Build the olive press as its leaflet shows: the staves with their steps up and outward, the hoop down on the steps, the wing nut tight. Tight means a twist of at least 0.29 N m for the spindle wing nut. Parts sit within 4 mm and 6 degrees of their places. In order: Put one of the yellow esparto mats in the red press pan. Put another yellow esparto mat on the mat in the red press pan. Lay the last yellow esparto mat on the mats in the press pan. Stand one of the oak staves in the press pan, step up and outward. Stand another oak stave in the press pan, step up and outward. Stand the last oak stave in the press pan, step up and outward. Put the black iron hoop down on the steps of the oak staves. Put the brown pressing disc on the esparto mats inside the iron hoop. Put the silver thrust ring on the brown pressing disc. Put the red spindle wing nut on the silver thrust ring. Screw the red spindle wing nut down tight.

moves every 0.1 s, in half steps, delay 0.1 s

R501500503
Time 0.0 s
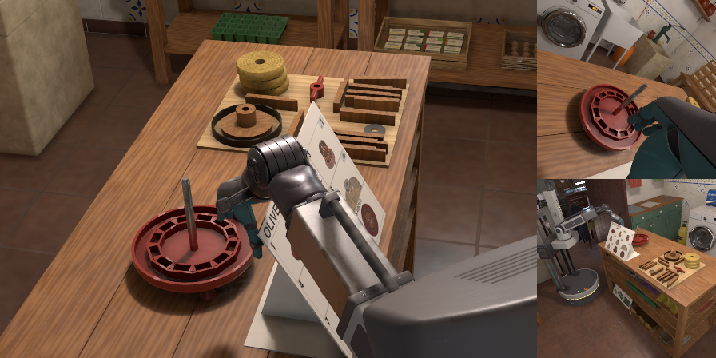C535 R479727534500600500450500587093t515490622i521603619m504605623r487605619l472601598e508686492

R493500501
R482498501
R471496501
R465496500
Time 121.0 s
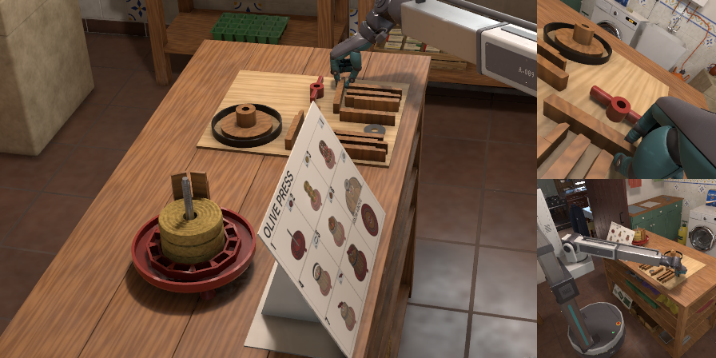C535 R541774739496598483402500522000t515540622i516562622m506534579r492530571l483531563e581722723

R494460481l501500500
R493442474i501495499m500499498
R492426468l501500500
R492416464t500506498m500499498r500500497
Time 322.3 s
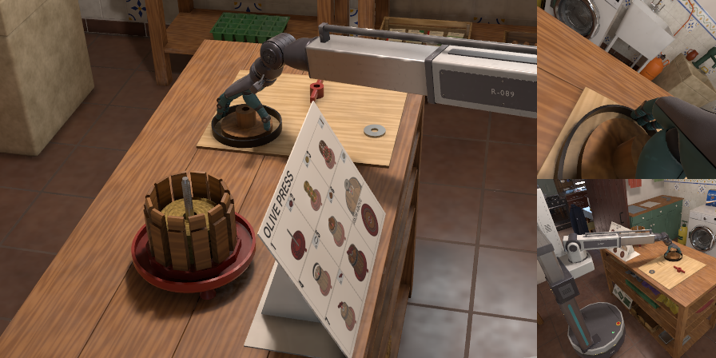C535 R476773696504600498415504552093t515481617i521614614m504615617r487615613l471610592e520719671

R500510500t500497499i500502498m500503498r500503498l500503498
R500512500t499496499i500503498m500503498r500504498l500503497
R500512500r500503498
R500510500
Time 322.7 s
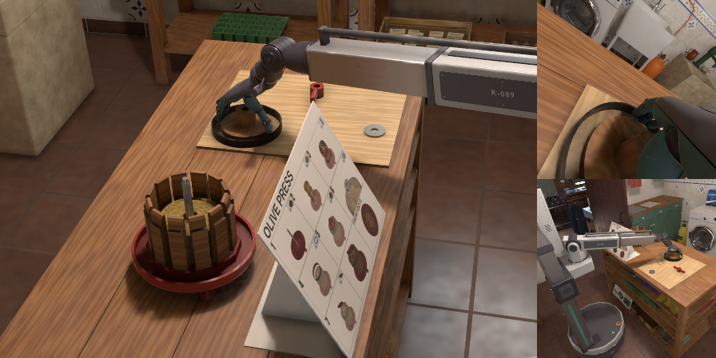C535 R476775696504600498415504552093t515477616i521617611m504619615r487619611l471614589e520721671

R500508500t501496498i500503498m500502498r500502498l499502498
R500506500t500493491i500506495m500506495r500505495l499505495
Rt501493490i500507494m500507494r500507494
Rt501493490i500508493r500505496l499504495
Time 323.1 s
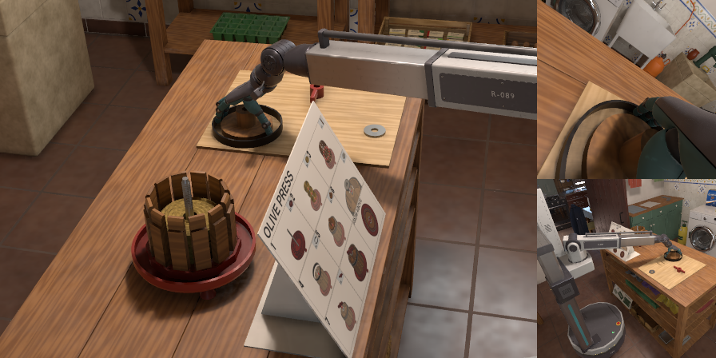C535 R476777696504600498415504552093t514476615i521619609m504622612r487621608l470618585e520722671

Rt503491490i501509493m500506496r500507495
Rt504488491r500507495
Rt505486489i501509494m500506497r500507495
Rt506484488i501509494r499507495
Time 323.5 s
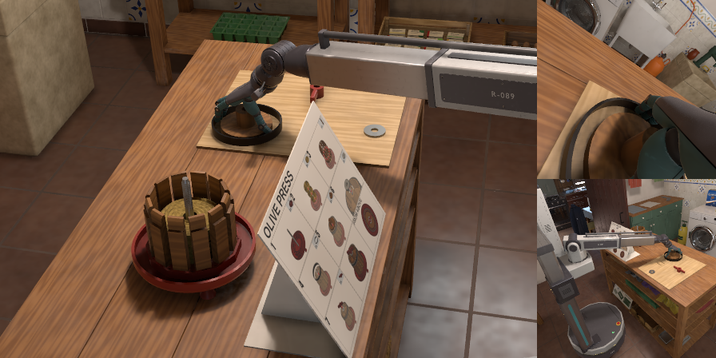C535 R477777696504600498415504552093t512479614i521621606m504624609r489624606l469620582e520722671

R498492501t506482486i501510494m499506497
R498476501t506480484i501510493m499506496r498508494
R500456500t506477482m499506496
R500438500t505475480i501511492r498509494
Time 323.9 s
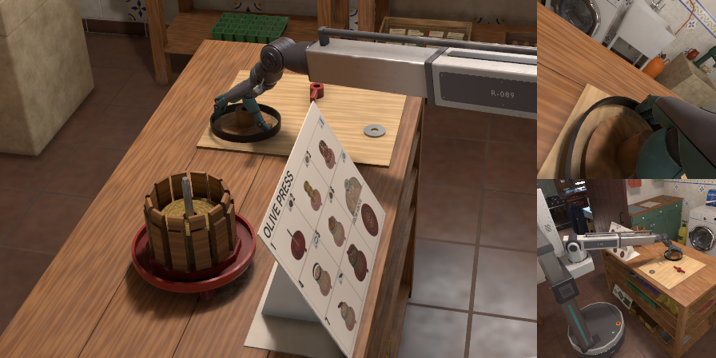C535 R476773696504600497415504552093t515479615i521622606m504625608r488624606l469620582e520718671

R498418496t505474479m500507497r498510493
R496402489t504472476i500512491m500507496
R493402467t504471474m500508496r497511492
R486418437t504470473i500513490r497512491
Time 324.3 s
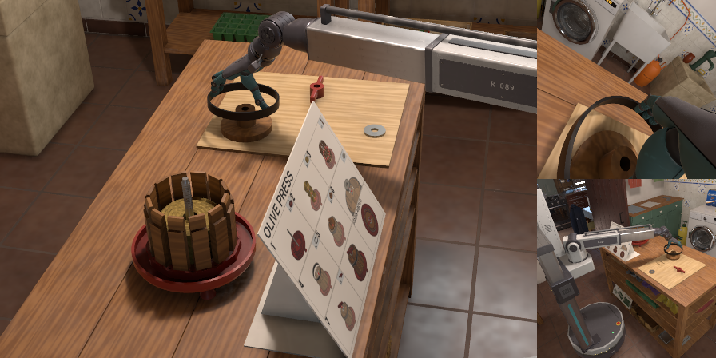C535 R476754693503600498415504552093t515479615i522622606m504625608r488624607l469620582e520702668

R481436410t505469472
R478454396i500514489m500509496r497513490
R476462393t505469471i500515488m500509495
R477468392500500500500r496514489
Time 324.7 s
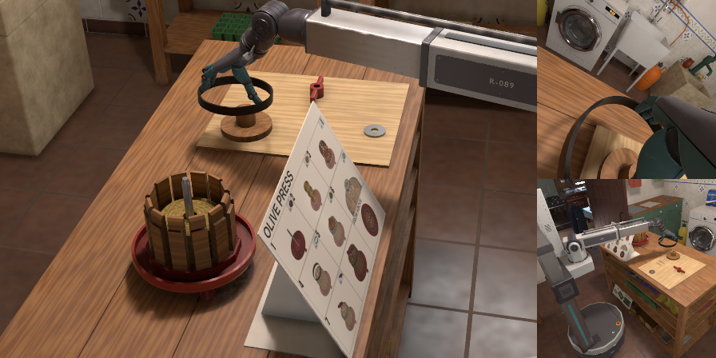C535 R471743672503600498415504552093t515479616i521622606m504625609r488624606l469620582e517693650

R477468392t506468470i500516488m500510495
R477470392t506468469i500516487r496515488
R476470393t507467468i500516486
R476470393i500517486r496515487
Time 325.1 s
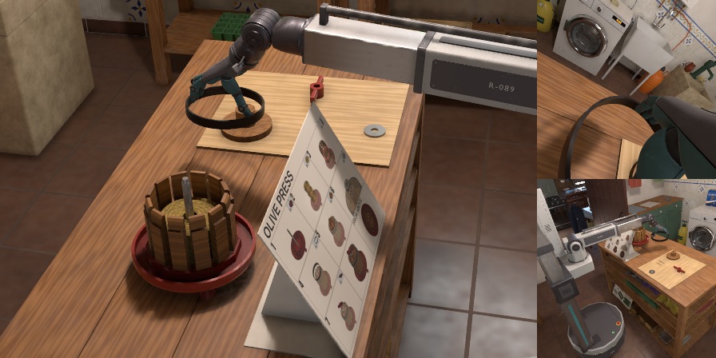C535 R467737649503600498415504553093t514480616i521623606m503626609r488625606l469620582e514688629

R477468392t507466467i500517486m501510494
R477468392t508466466i500517485r495516486
R477468392m501510494
R476468393t508465464i500518484r495516486
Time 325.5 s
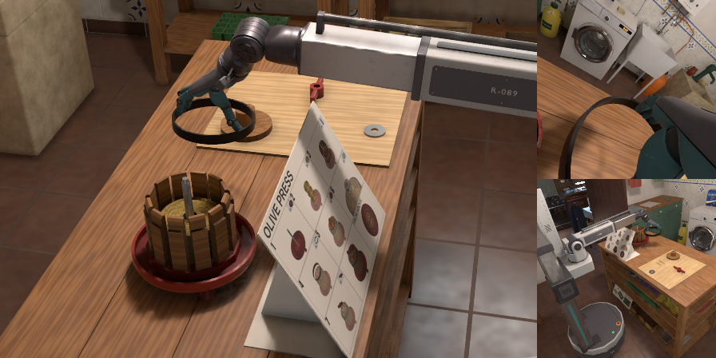C535 R462731625503600498415504553093t514480616i521623605m503626608r488625606l469620582e510683609

R476468393
R477470392t509464463m502510494r495517485
R477470392t511464463i501518484m502510494
R476470393t513464462i501518483r495516485
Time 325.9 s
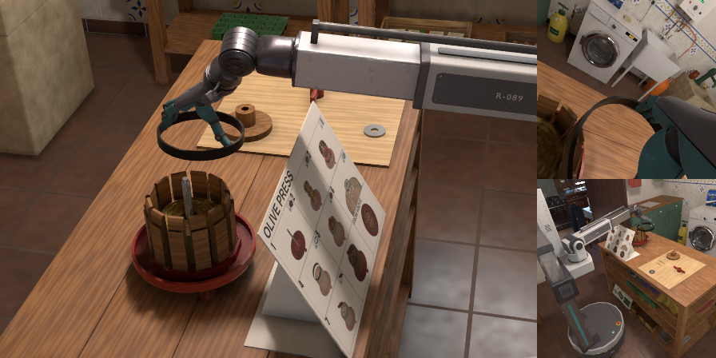C535 R457725602503600498415504553093t512481617i521624605m503627608r488626605l469620582e506677589

R477478394t513464462i501519483
R479496398r495516485
R483518414t514463463
R489540442m502509495
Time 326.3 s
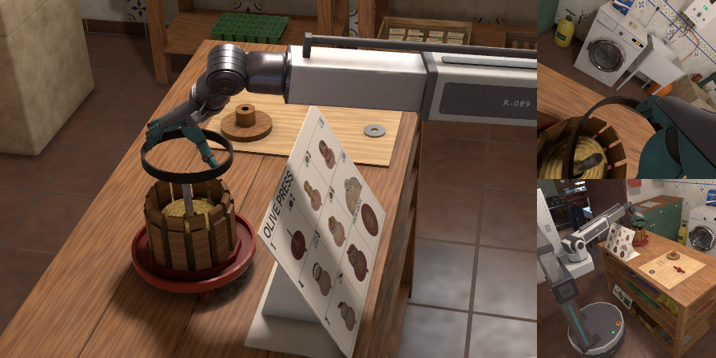C535 R453724580503600498415504553093t511482617i521624605m503628607r488627604l469620582e501677571

R493546470t513463462i501519482
R497538490m502508495
R499522498
R501508502
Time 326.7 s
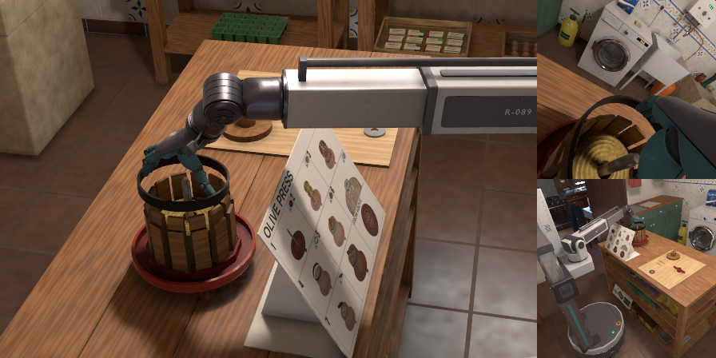C535 R451732576503600498415504553093t512482617i521624605m504628607r488627604l469620582e500684567

Rm503507496r494515486
Rt513462462
hold
R501498502503500496500
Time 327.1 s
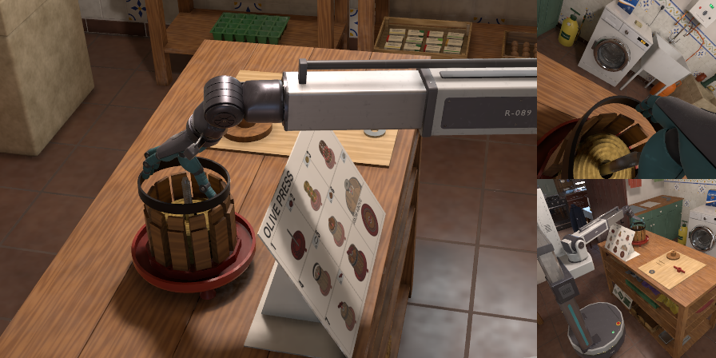C535 R452733576503600498415504553093t512482617i521624605m504628607r488627604l469620582e501684567

R503500501505500493500i501519481
R502504499505500493500m503506496
R502506499505500493500m503506497
R503506501505500493500i500519481r494515487
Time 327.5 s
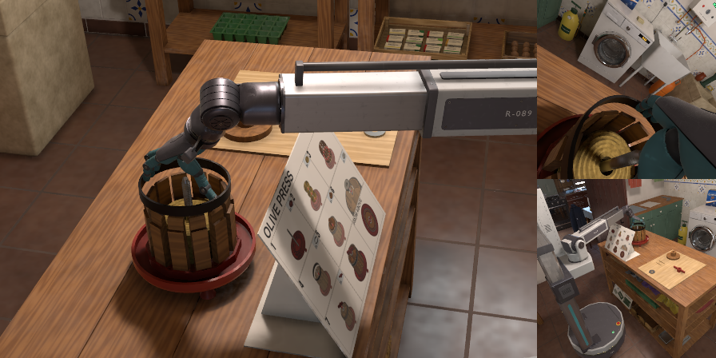C535 R452734575508600501415506553093t512482617i522624604m504628607r487627604l469620582e498685565

R503506501506500494500
R501506502t511463462m502505497
R501506502
R501506502r495515486
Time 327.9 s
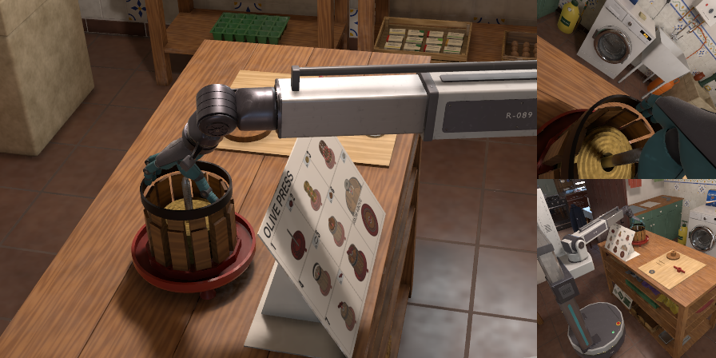C535 R452736575511599504415507553093t511482617i522624604m504628607r487627605l469620582e498686564

R501506502r495515486
R501504502i500520481m501504497
Rt513463463i500520482
Rm501504498
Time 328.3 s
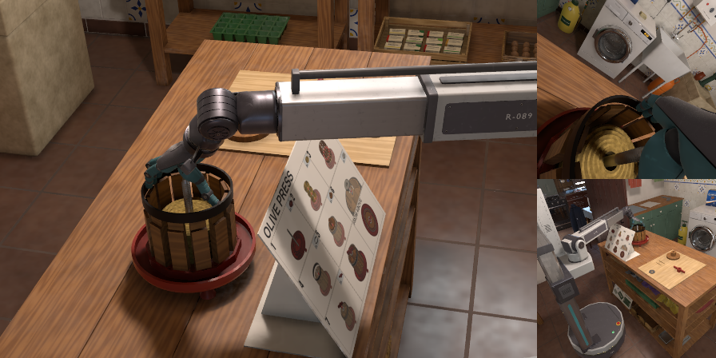C535 R453737575511599504415507553093t510482617i521624604m504628607r487627605l469620582e498687564

Ri500519482r496515486
hold
Rt511465465i501517484m501500501r497512490l501498503
Ri501517485m501500501
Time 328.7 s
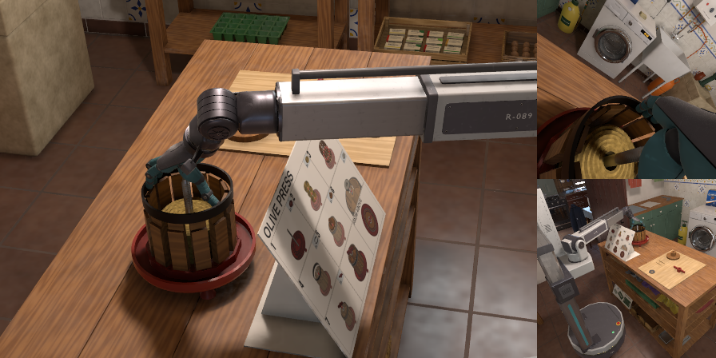C535 R453737575511599504415507553093t511481617i521624605m505627608r486627605l470620582e498687564

R498498505t506482489i501502499m500497502r500500501l501497503
R498498508t504492496i500499500r501498502l501498502
R499496510t503506504i500494503m499495502r501495503l501497503
R501494506t501521509i500489505m499493502
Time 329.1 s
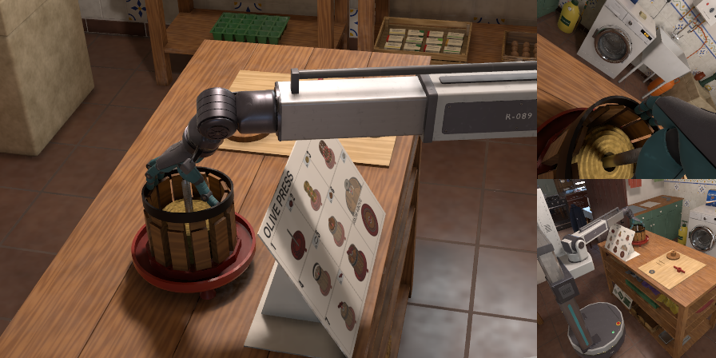C535 R452737576511599504415507553093t516478616i521620607m504623610r487623608l471617586e497687565

Rt501531510i500486506m500491503r500497502
Rt501527507i500489505l500499501
R499500503t499477491i500509497m500505500l500501500
Rt499471490i500512496m500506499l500500501
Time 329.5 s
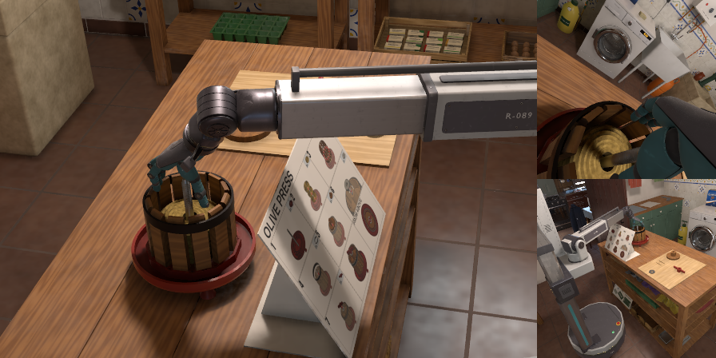C535 R452737576511599504415507553093t516502625i521610613m504616613r487620610l471615588e497687565

Rt499486496i500504499m500502500
Rt500490495i500502499m500500501
Rm500499501
Rt499492496i500502499
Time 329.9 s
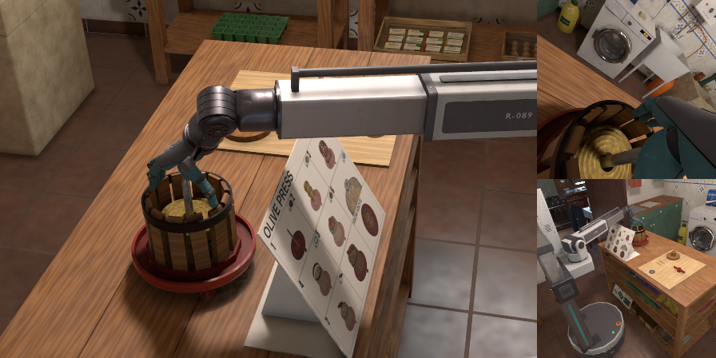C535 R452737576511599504415507553093t515478617i521618610m504620613r487620610l471615588e497687565

Rt500497498
Rt500499499
hold
hold
